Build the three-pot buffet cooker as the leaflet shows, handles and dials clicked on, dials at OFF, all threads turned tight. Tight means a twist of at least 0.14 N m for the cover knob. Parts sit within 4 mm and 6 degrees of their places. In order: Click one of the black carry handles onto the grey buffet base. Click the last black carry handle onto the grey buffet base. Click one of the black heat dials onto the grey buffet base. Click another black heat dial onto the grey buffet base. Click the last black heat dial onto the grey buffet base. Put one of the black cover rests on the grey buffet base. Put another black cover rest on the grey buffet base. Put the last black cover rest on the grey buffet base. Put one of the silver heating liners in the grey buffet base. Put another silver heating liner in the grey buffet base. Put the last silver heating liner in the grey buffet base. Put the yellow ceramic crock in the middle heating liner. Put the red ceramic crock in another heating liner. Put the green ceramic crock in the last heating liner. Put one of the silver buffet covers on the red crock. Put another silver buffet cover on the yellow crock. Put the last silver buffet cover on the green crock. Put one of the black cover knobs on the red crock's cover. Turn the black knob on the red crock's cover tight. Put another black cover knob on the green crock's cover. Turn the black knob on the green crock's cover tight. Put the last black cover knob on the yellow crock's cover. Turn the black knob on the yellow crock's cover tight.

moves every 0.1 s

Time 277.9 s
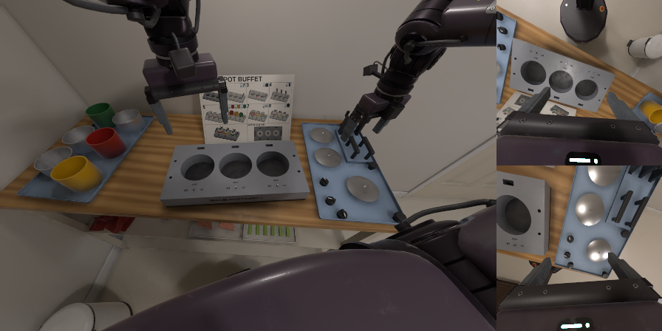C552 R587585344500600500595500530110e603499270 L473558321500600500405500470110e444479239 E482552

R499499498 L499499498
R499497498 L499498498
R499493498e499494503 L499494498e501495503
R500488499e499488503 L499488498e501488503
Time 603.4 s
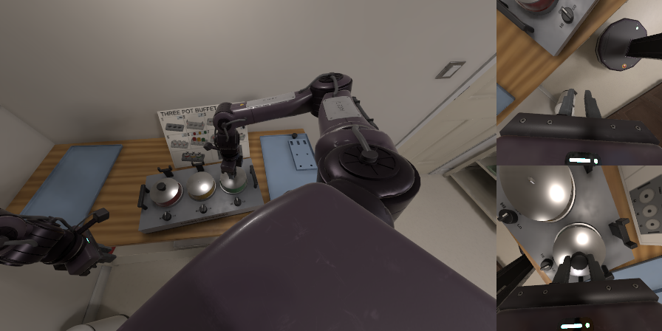C555 R485653342500600500530500595032e555561343 L399637262500600500575500433020e384541195 E455555

R500502499500540500500
R501502499500527500511
R501502499500514500500
hold
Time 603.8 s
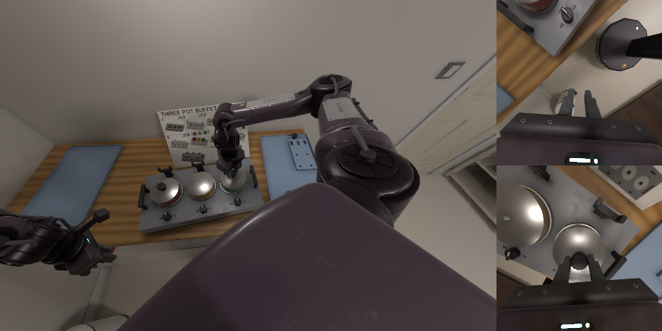C555 R485653342500600500568500573032e555561343 L399638262500600500575500433020e384541195 E455555

hold
R500500499
hold
R500499498500497500500
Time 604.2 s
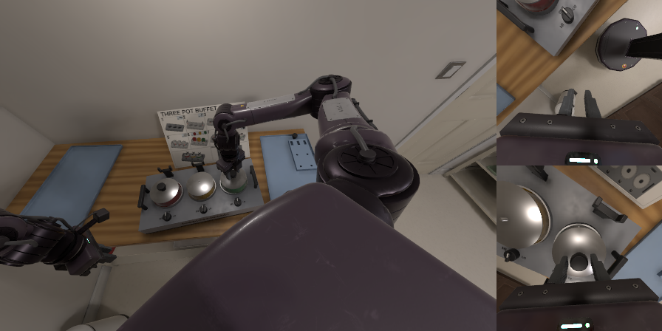C555 R485654342500600500568500573043e555562342 L399638262500600500575500433020e384541195 E455555

R500499499500485500500
R500499499500471500500
R501499499500458500500
R501499499500449500500e496495502
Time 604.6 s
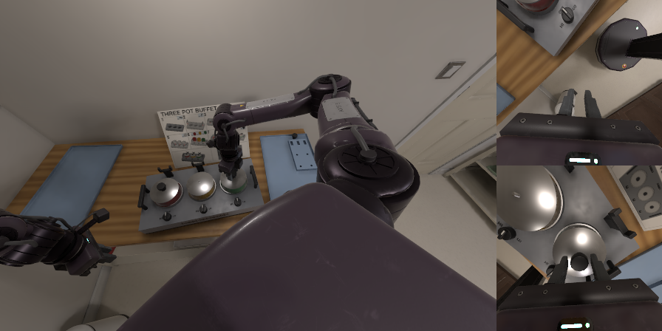C555 R485654342500600500533500595043e554561342 L399638262500600500575500433020e384541195 E455555

R501499499500445500500
R500499499500444500500
R500499499500445500500
R501499499500445500500e495493502
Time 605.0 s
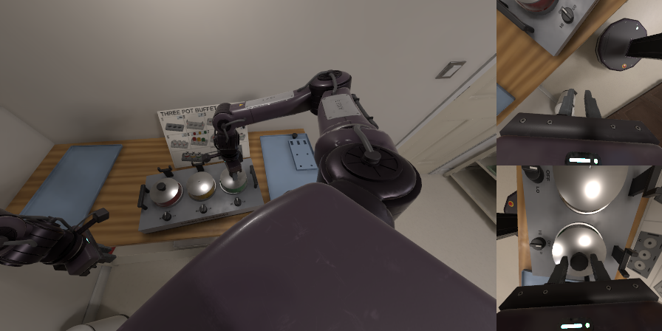C555 R485653342500600500450500587043e554559343 L399637262500600500575500433020e384540195 E455555

R501499499500445501500
R500499499500445501500
R501499498500445500500
R501499498501445500500
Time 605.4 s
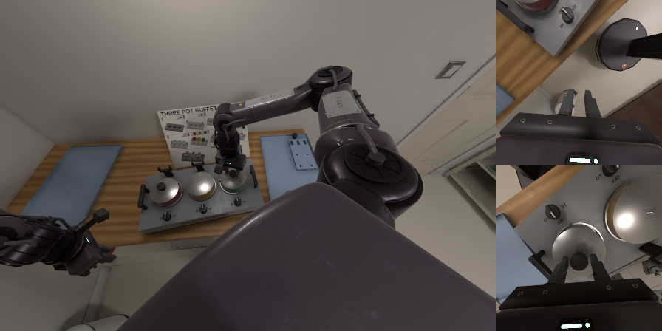C555 R485653342500600500402500520043e553557343 L399637262500600500575500433020e384540195 E455555

R500499499501444500500
R500499500500444500500e494493502
R501499499500445500500
R500498499500445500500
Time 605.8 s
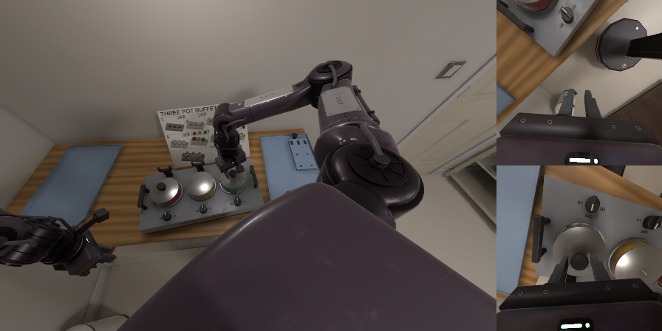C555 R485653342500600500421500438043e552554344 L399637262500600500575500433020e384540195 E455555

R501499498500445500500
R501499499500445500500
R501499499500445500500e495494501
R500499499500449500500
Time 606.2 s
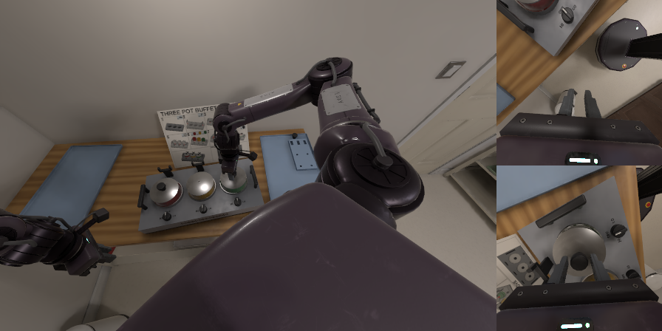C555 R485653342500600500495500400043e552552344 L399637262500600500575500433020e384540195 E455555

R500500499500469500500
R501499499500490500500
R501499499
R501499499500500500500
hold
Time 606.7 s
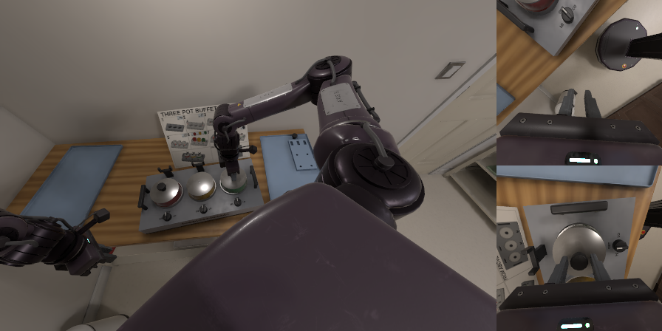C555 R485653342500600500523500403043e551552344 L399638262500600500575500433020e384541195 E455555

R501499499500496500500
R500499499500477500500
R500499499500459500500e494495501
R501499499500462500500
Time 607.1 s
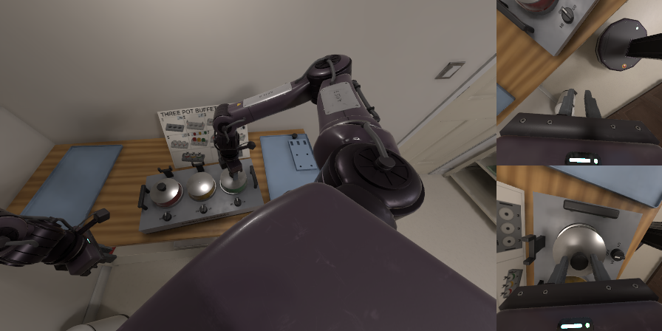C555 R485654342500600500554500416043e551551344 L399638262500600500575500433020e384541195 E455555

R500500499500474500460
R500500498500486500460
R500499498500496500460
R501499499
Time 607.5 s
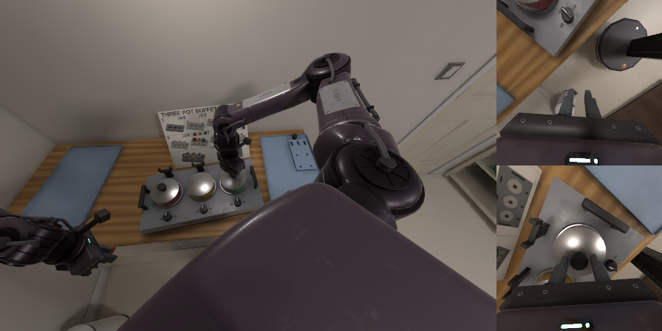C555 R485654342500600500573500432043e550551344 L399638262500600500575500433020e384541195 E455555

hold
R501499499500500500490
R501499499500502500490
R501499499500515500490
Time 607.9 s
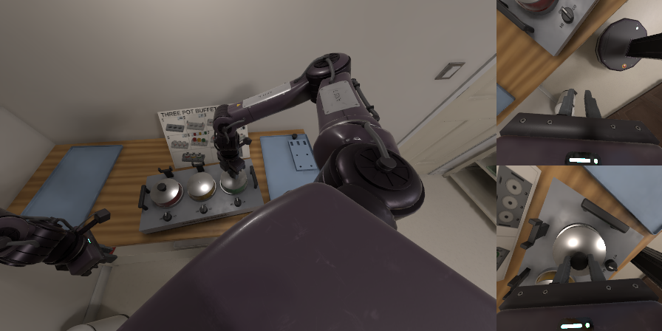C555 R485654342500600500572500431032e550551344 L399638262500600500575500433020e384541195 E455555

R500500499500530500500
R500500499501543500500e499502501
R501501499501552500500
R501501499500555500500
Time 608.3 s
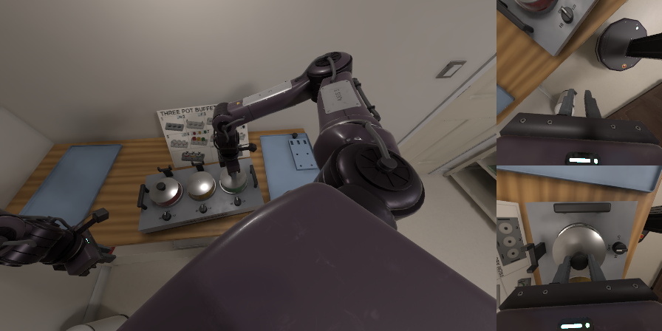C555 R485652342500600500518500402032e551550344 L399637261500600500575500433020e384540195 E455555

R501501499500556500500
R501501499501556500500
R501501498501556500500e499503500
R501501498500556500500
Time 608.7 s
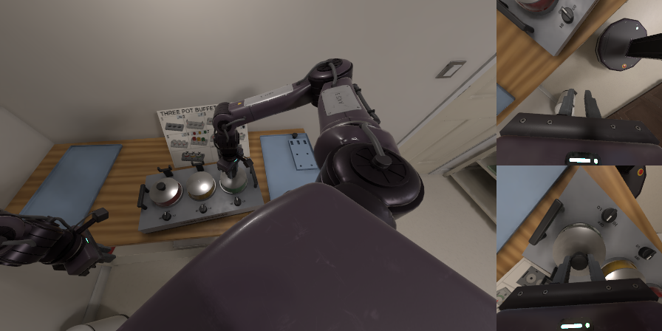C555 R485653342500600500437500422032e552553344 L399637262500600500575500433020e384540195 E455555

R501502499500555500500
R501502499501555500500
R501503499500556500500
R500504499500556500500
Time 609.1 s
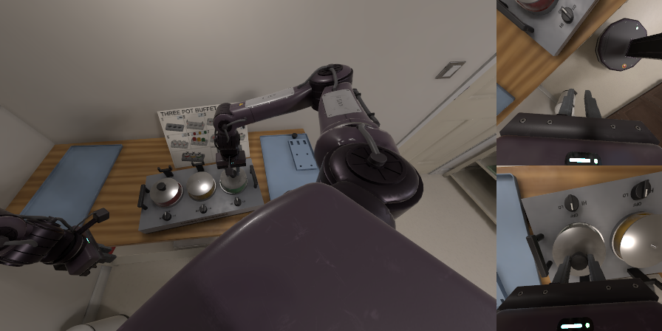C555 R485653342500600500400500497032e553556344 L399637262500600500575500433020e384540195 E455555

R500505499500556499500e497506500
R500506499500556500500e496505500
R500506499500556500500e498505500
R500506499500555500500
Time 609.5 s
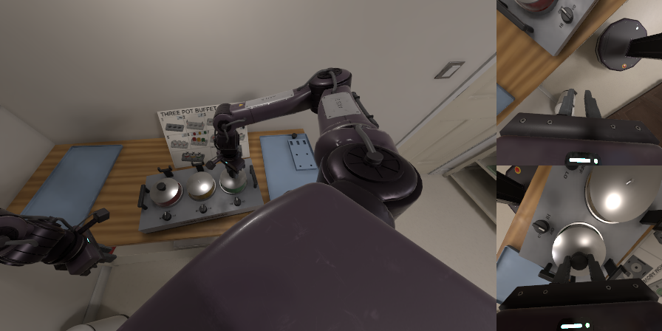C555 R484653342500600500433500574032e553558344 L399638262500600500575500433020e384541196 E455555

R500506499500552500500
R500506499500541500500
R500506499500531500500
R500506499500524500500
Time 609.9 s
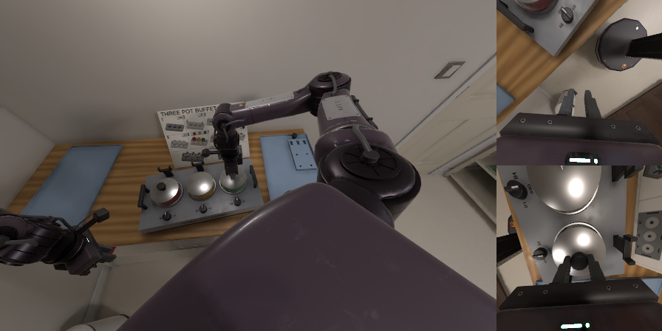C555 R484653342500600501492499600032e553560343 L399638262500600500575500433020e384541196 E455555

R500506499500520500500
R500506499500519500500
R500506499500518500500
R500506499500518500500
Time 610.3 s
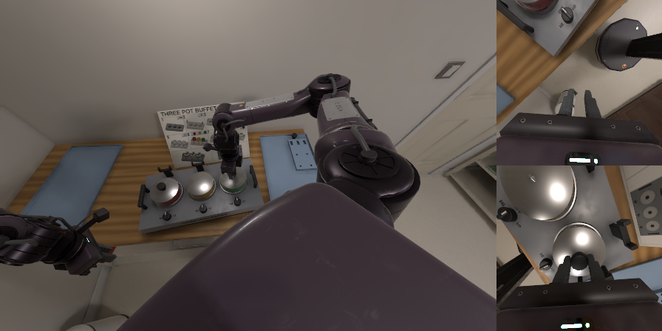C555 R484653342500600501522499598032e554561343 L399638262500600500575500433020e384541196 E455555

R500506499500519501500e498501500
R500506499500519501500
R500506499500519500500
R500506499500519500500
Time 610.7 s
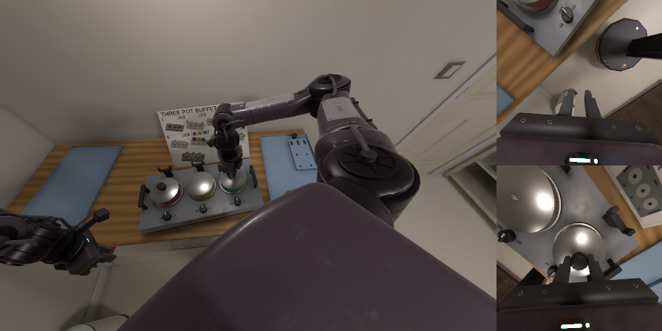C555 R484653342500600501549499587032e554561343 L399638262500600500575500433020e384541196 E455555

R501506499500520500500
R502506499500520500500
R502506499500519500500
R502506499499519500500
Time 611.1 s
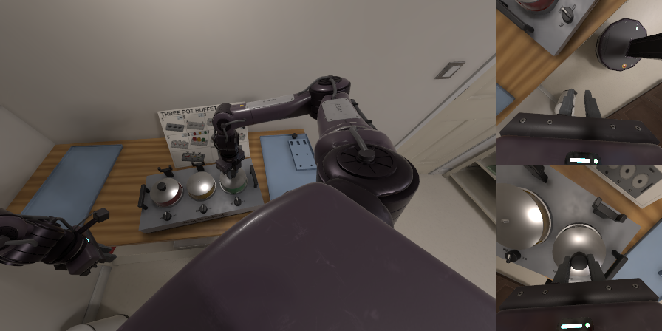C555 R484653342500600501572499570032e554562343 L399638262500600500575500433020e384541195 E455555

R502506499499519500500
R502506499500517500500
R502506499500514500500
R502506499500509500500
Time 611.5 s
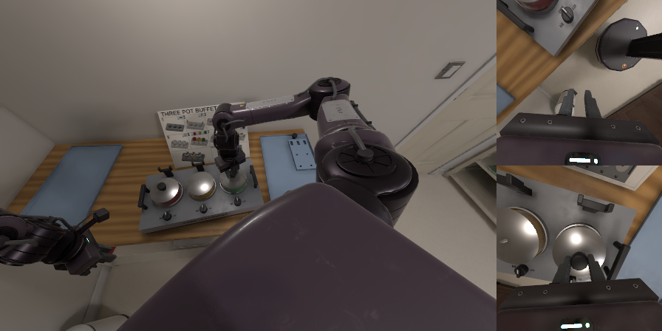C555 R484653342500600501587500550032e554563343 L399638262500600500575500433020e384541195 E455555

hold
hold
R502503499
R502500499499500500518
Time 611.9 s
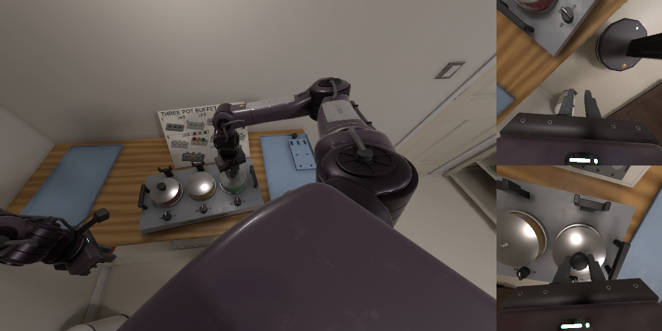C555 R484653342500600501588500547032e555563342 L399638262500600500575500433020e384541195 E455555

hold
R502500499500500500500
hold
hold
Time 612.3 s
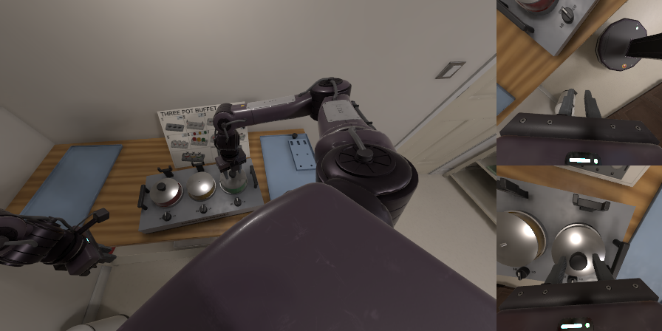C555 R485653342500600500588500547050e555563342 L399637262500600500575500433020e384540195 E455555

hold
hold
hold
R500488499e498493502
R500477499e499486503
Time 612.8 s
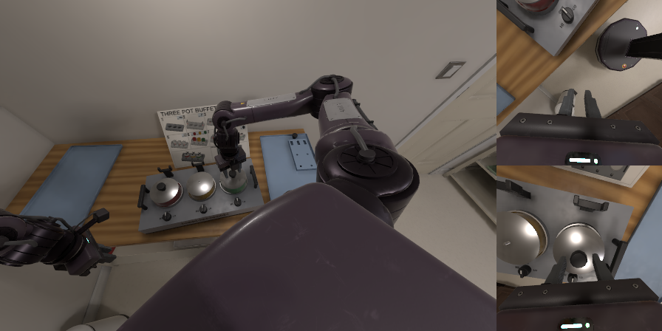C555 R485650342500600500588500547050e555562342 L399637262500600500575500433020e384540194 E455555

R501469499e499481503
R501466498e498478503
R500472498e499481502
R501481499e496485502
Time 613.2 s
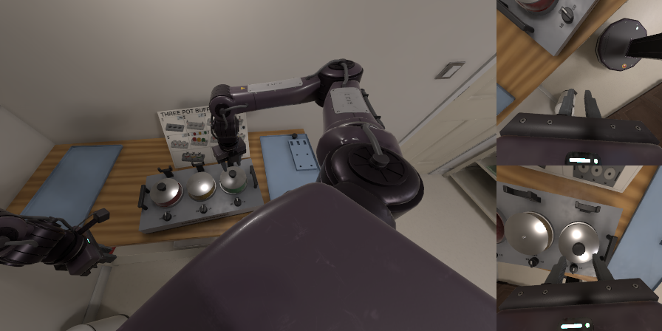C555 R485638342500600500588500547050e556553343 L399638262500600500575500433020e384541195 E455555

R501491499
R500497499
hold
hold
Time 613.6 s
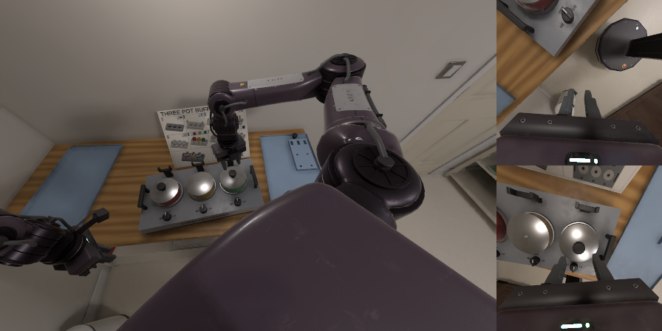C555 R485636342500600500588500547050e556550343 L399637262500600500575500433020e384540195 E455555

B499500501
B495496507
B487489519
B477482532
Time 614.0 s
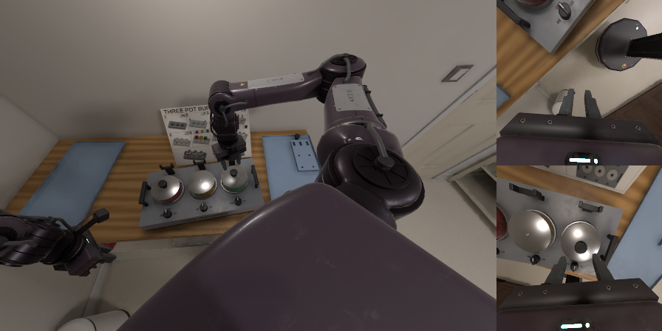C556 R486636341501600500588499547050e558550342 L400638261500600500575500433020e384540196 E455555

B468475544
B462468553
B457463561
B453461566
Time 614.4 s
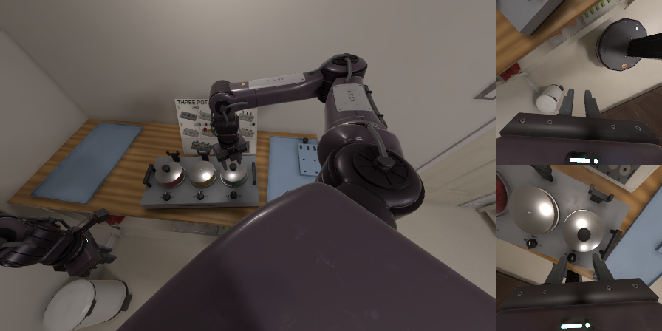C555 R485635342500600500588500547050e557550343 L400637262500600500575500433020e380540199 E455555

B452460568
B453460567
B456462564
B460466558
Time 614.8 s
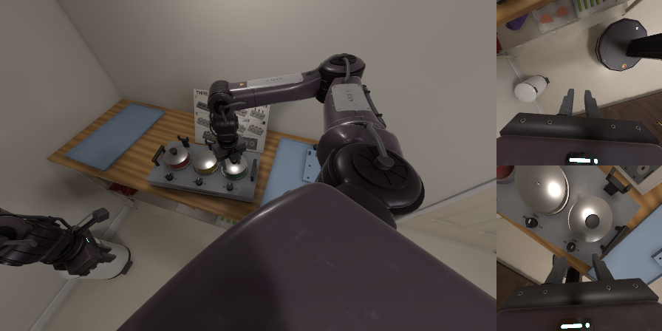C555 R484636342500600500588500547050e555551343 L399637262500600500575500433020e380541199 E455555

B465470550
B472477540
B481484528
B490492515
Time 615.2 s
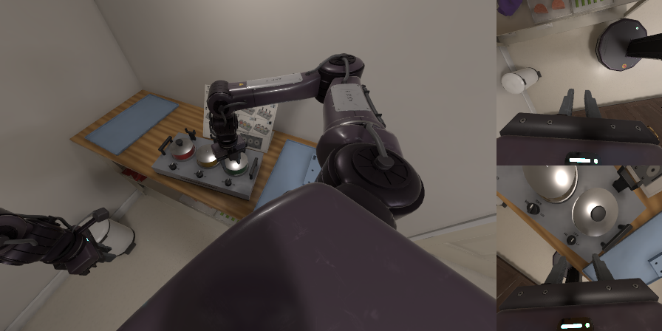C555 R484636342500600500588500547050e553551344 L398637262499600500575501433020e381541196 E455555

hold
hold
hold
hold
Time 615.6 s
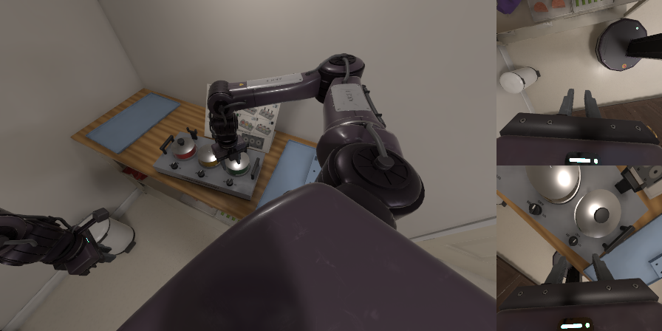C556 R485636342501600500588500547050e557550343 L400638262500600500575500433020e385540194 E455555

hold
hold
hold
hold
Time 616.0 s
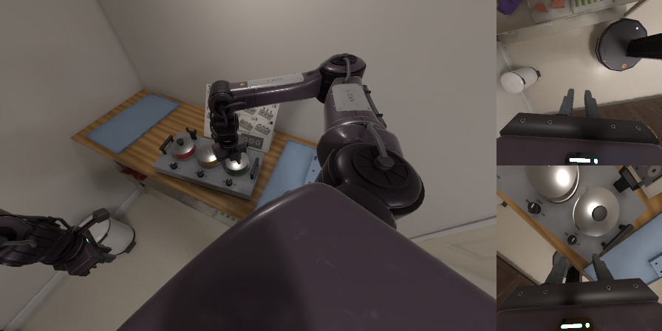C555 R485636342500600500588500547050e556551343 L399637262500600500575500433020e383540195 E455555

hold
hold
R501501498 L501501498
R502507498e498509501 L501507498e500509502
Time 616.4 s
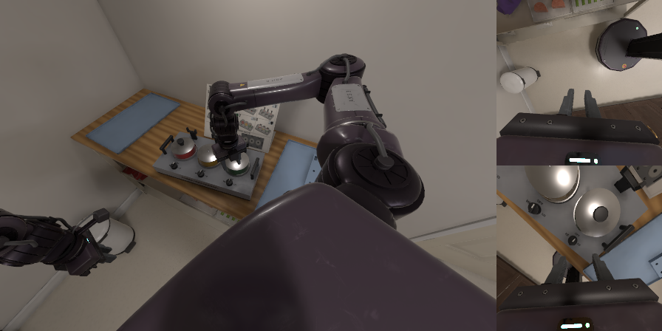C555 R485636342500600500588500547050e556550343 L399638262500600500575500433020e384540195 E455555

R501516499e498517501 L501516499e500518502
R500522499e497523501 L501522499e500523503
R499524500e497523501 L500525500e500523503
R500523499e497522501 L500524499e500522503
